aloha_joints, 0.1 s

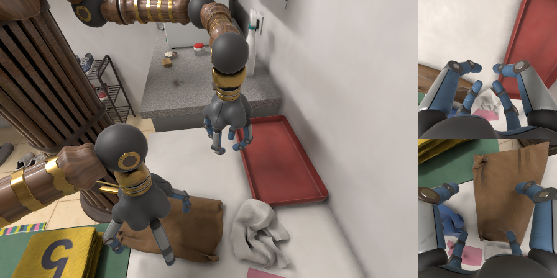R joints 61 86 -93 115 79 -95 0, 616 -338 896, 1 -14 -99, 59 80 -11, 164, tips 0 -92 179, 92 0 179, 0 92 179, -92 0 179. L joints 15 88 -86 82 88 -93 -33, 728 -49 957, 0 -1 -100, 18 98 -1, 43, tips 0 31 179, 32 0 179, 0 -31 179, -32 0 179. Torso joints 252. Base. Camera 834 -444 1419, -26 62 -74, 94 33 -5
[0.265, 1.543, -1.506, 1.433, 1.534, -1.622, -0.581, 0.22, 0.000, 0.031, 0.179, 0.032, 0.000, 0.179, 0.000, -0.031, 0.179, -0.032, 0.000, 0.179, 1.059, 1.493, -1.630, 2.006, 1.383, -1.655, 0.006, 0.84, 0.000, -0.092, 0.179, 0.092, 0.000, 0.179, 0.000, 0.092, 0.179, -0.092, 0.000, 0.179, 0.252, 0.000, 0.000, 0.000]

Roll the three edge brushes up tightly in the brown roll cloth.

[0.264, 1.543, -1.506, 1.433, 1.534, -1.623, -0.581, 0.22, 0.000, 0.031, 0.179, 0.032, 0.000, 0.179, 0.000, -0.031, 0.179, -0.031, 0.000, 0.179, 1.058, 1.491, -1.632, 2.007, 1.381, -1.655, 0.009, 0.77, 0.000, -0.081, 0.179, 0.084, 0.000, 0.179, 0.000, 0.084, 0.179, -0.084, 0.000, 0.179, 0.252, 0.000, 0.000, 0.000]
